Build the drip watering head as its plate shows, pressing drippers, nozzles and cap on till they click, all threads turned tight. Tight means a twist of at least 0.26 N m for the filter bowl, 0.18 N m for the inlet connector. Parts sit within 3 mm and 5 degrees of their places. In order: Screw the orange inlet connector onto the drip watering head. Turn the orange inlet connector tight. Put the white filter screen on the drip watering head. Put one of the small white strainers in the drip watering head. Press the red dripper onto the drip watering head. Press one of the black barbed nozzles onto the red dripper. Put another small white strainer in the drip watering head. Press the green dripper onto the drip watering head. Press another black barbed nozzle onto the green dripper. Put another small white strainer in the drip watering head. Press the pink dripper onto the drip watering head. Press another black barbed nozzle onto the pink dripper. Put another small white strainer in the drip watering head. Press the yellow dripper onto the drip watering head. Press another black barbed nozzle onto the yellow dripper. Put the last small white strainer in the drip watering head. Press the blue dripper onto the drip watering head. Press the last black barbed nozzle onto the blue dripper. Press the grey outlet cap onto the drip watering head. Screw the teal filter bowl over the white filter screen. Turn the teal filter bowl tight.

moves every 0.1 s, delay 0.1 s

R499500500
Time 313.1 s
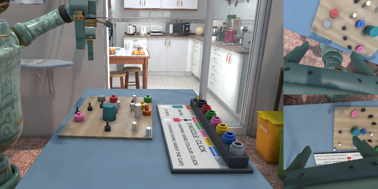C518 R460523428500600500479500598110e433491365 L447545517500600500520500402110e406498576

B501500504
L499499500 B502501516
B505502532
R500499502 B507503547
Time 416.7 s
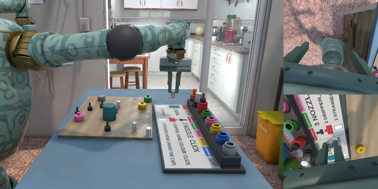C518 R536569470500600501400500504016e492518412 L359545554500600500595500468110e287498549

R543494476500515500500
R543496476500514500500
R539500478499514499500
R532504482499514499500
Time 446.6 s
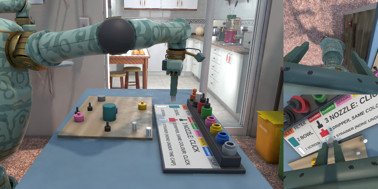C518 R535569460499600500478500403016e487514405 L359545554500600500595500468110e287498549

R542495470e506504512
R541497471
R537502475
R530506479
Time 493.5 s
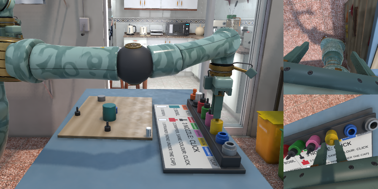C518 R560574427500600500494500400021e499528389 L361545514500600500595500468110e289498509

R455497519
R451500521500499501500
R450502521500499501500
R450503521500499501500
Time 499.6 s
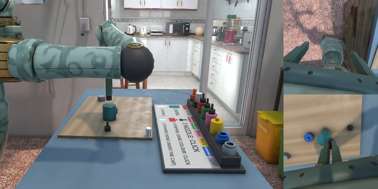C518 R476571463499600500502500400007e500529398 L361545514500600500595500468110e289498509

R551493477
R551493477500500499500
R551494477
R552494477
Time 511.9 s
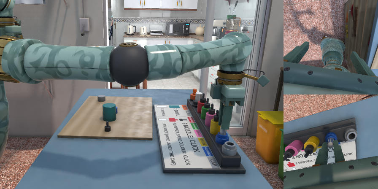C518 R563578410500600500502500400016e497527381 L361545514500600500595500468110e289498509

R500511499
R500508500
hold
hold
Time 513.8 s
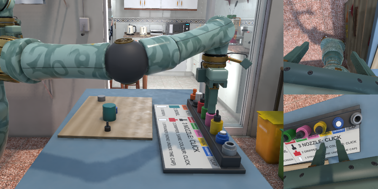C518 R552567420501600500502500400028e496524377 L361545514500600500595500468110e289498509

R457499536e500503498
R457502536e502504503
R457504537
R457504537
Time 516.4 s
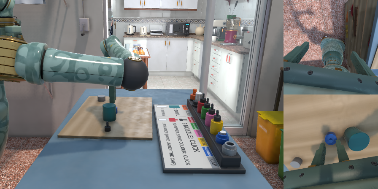C518 R474585487500600500502500400028e497540419 L361545514500600500595500468110e289498509

R500515499
R500510499
R500505500
hold
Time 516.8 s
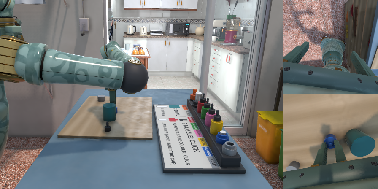C518 R474591487500600500502500400020e496542418 L361545514500600500595500468110e289498509

hold
R500499499500500500480
hold
hold
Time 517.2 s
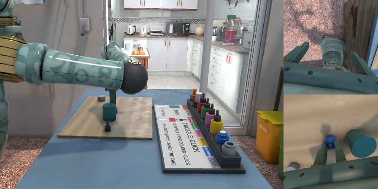C518 R474591487500600500502500400014e496543418 L361545514500600500595500468110e289498509

hold
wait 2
R500489500
R501478499
R504467495
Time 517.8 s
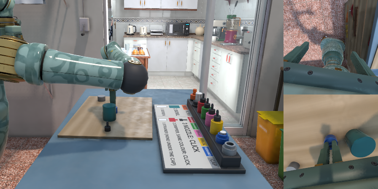C518 R474590487500600500502500400008e497542418 L361545514500600500595500468110e289498509

R509461491
R518459484
R527463476
R534472469
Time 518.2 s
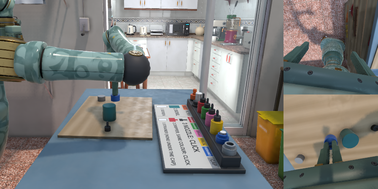C518 R478574483500600500502500400008e498535415 L361545514500600500595500468110e289498509

R538482466
R541491464
R542496463500500499500
R542498463
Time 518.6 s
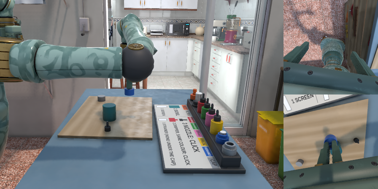C518 R494566470499600500501500400008e500529400 L361545514500600500595500468110e289498509

R542498463
R542498463
R542498463
R542498463
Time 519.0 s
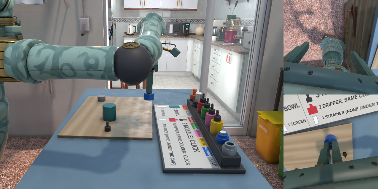C518 R513565454499600501502501400008e498527385 L361545514500600500595500468110e289498509

R542499463
R542499463
R541499464
R542498464
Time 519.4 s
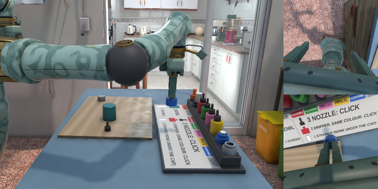C518 R531565438499600500502500400008e496525377 L361545514500600500595500468110e289498509

R542498464
R542500463
R541502464
R537505469
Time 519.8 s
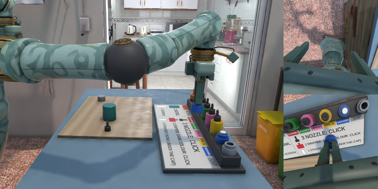C518 R549564423499600500502500400008e495525376 L361545514500600500595500468110e289498509

R530509475
R520511483
R512512490
R506508497
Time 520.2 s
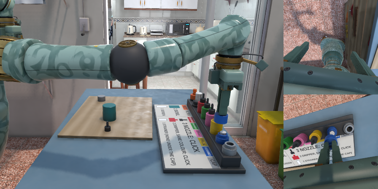C518 R561568411499600500501500400008e497526381 L361545514500600500595500468110e289498509

hold
hold
hold
R499505499
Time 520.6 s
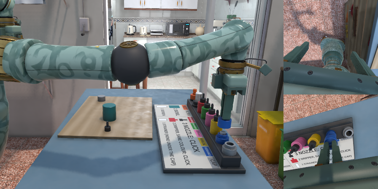C518 R563570410500600500502500400008e497526383 L361545514500600500595500468110e289498509

R499511500
R499512500
R499511500
R499510500
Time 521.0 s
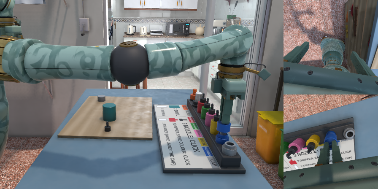C518 R563573410500600500502500400008e497527382 L361545514500600500595500468110e289498509

R500511500
R500513500
R500514500
R499515500
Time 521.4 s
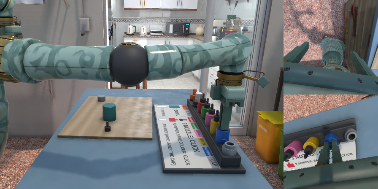C518 R563578410500600500501500400008e497527381 L360545514500600500595500468110e289498509

R499518500
R499519500
hold
R499514500
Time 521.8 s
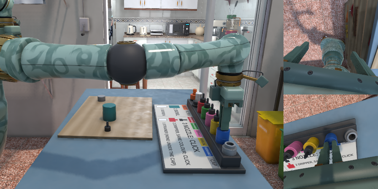C518 R563578410503600500501500400008e497526380 L360545514500600500595500468110e289498509

R499509500
R499508500
hold
hold
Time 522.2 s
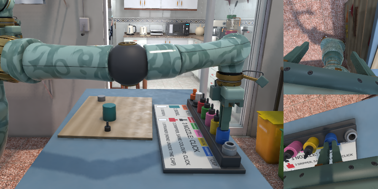C518 R563578410502600500501500400008e497527380 L360545514500600500595500468110e289498509

hold
R499503500
R500499500
R500498500
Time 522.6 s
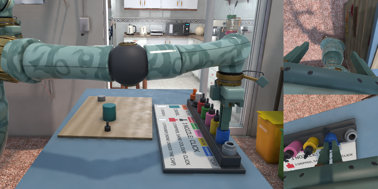C518 R563578410501600499502499400008e497527380 L361545514500600500595500468110e289498509

hold
hold
hold
R500499500500500500500
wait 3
R500499500500500500513
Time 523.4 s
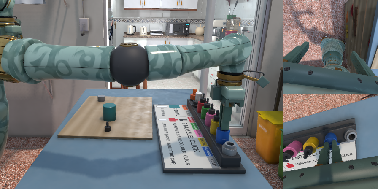C518 R563578410500600499502499400008e497527381 L361545514500600500595500468110e289498509

hold
hold
hold
R498497500501500500500
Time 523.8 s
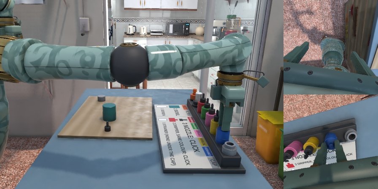C518 R563578410500600499502499400021e497527381 L361545514500600500595500468110e289498509

R494490502
R487485505
R475486509
R464492513500500500505
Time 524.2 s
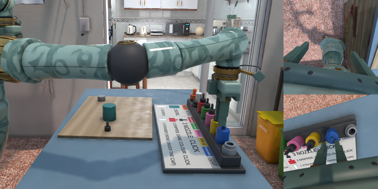C518 R559574412500600500502500400021e496526379 L361545514500600500595500468110e289498509

R456496516
R452499518
R450501519e490498480
R450501519
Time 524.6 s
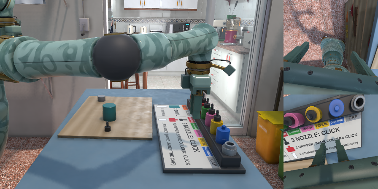C518 R541572419501600500502500400026e492521367 L361545514500600500595500468110e289498509

R451501519
R451502518
R451502519
R451502519
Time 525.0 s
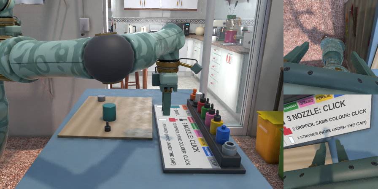C518 R520573427501600500502500400026e489521362 L361545514500600500595500468110e289498509

R451502519e502507502
R451502519
R451502519
R451504519
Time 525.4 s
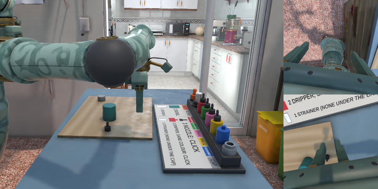C518 R500574435501600500502500400026e489522363 L361545514500600500595500468110e289498509

R452508519
R455512518
R463516514
R473518510
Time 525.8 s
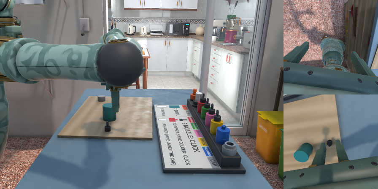C518 R480578442500600500502500400026e493524370 L361545514500600500595500468110e289498509

R484518506
R492515503
R497507501500500500500
R499501500
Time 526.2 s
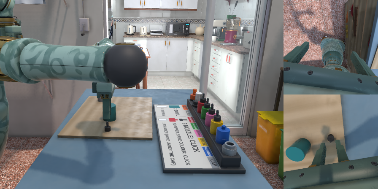C518 R474585445500600500502500400026e495526375 L361545514500600500595500468110e289498509

hold
hold
R500506500
R500513500
R500515500
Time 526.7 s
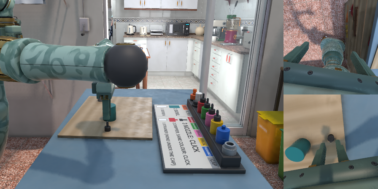C518 R474586445500600500501500400026e495526376 L361545514500600500595500468110e289498509

R500514499500500500492
R500511499
R499508499
hold
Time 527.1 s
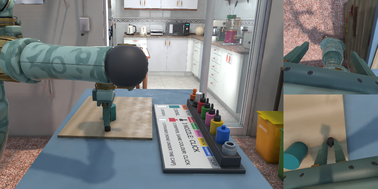C518 R474592445500600500502500400018e495527376 L361545514500600500595500468110e289498509

hold
R500500500
R500500500500500500482
hold
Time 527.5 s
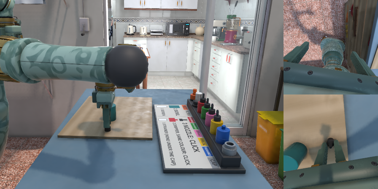C518 R474593445500600500502500400018e496527376 L361545514500600500595500468110e289498509

hold
hold
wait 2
R501489499500504500500
R504479498500508500500
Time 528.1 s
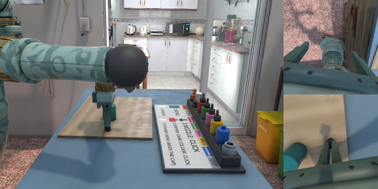C518 R474593445500600500501500400007e496527376 L361545514500600500595500468110e289498509

R512472495500513500500
R522470491500518500500
R534473486500520500500e491497480
R542477483500519500500
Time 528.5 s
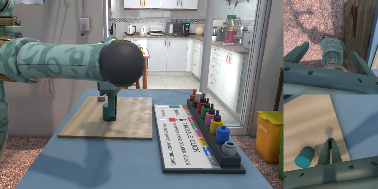C518 R481581442500600500479500402007e494525372 L361545514500600500595500468110e289498509

R547482482500519500500
R548485481500519500500
R548488481500519500500
R549490480499519499500
